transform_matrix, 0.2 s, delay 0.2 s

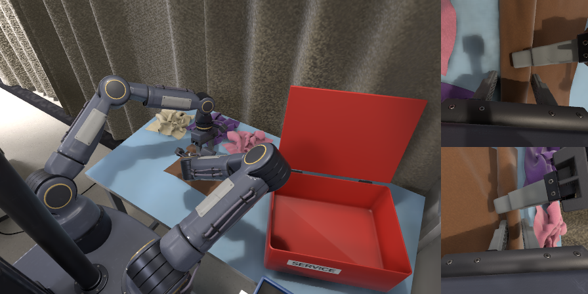R 532 -17 33, 73 20 -65, 67 -7 74, 23. L 550 19 27, -23 -15 -96, -97 10 21, 58. Base. Camera -66 -451 868, 59 38 -72, 54 -84 0
right matrix: -0.107 0.672 0.733 0.532 0.977 -0.067 0.203 -0.017 0.185 0.738 -0.649 0.033; gripper: 0.023
left matrix: -0.066 -0.972 -0.227 0.550 -0.984 0.102 -0.149 0.019 0.168 0.213 -0.962 0.027; gripper: 0.058
base: 0.000 0.000 0.000

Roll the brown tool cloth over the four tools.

left matrix: -0.066 -0.972 -0.225 0.548 -0.983 0.102 -0.150 0.019 0.169 0.211 -0.963 0.022; gripper: 0.055
